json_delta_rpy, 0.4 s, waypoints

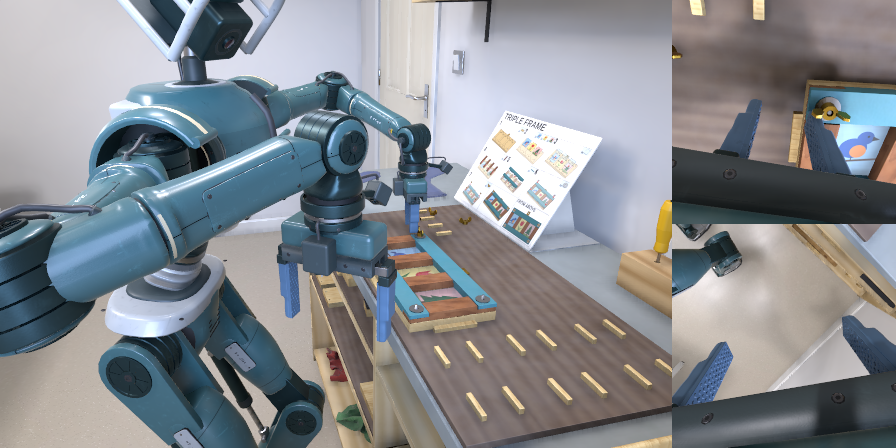R 299 -331 194, 0 1 -100, 94 -34 0, 110. L 404 311 64, 1 0 -100, 17 -99 0, 44. Base. Camera 368 -844 515, -12 92 -36, 99 12 -2

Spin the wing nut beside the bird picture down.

{"right": {"position": {"x": 0.3, "y": 0.0, "z": -0.1}}, "left": {"position": {"x": 36.2, "y": -1.3, "z": 0.3}, "rotation": {"roll": 0.1, "pitch": 0.1, "yaw": 0.0}}, "base": {"forward": 0.1, "left": 0.0, "turn_left": 0.0}}
